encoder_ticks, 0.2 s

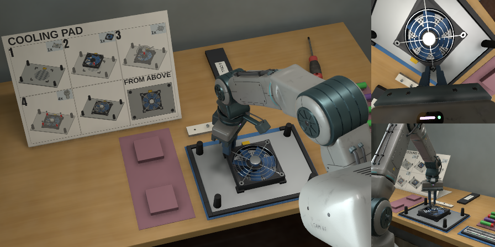R joints -37 38 -4 94 3 48 -29, 515 310 47, 0 0 -100, -88 48 0, 15. Torso joints 453. Base. Camera -353 355 1181, 64 5 -77, 7 -100 -1
1628,2484,2007,3113,2078,2596,1715,15,453,0,0,2048

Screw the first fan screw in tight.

1689,2485,2093,3114,2006,2594,1441,15,453,0,0,2048
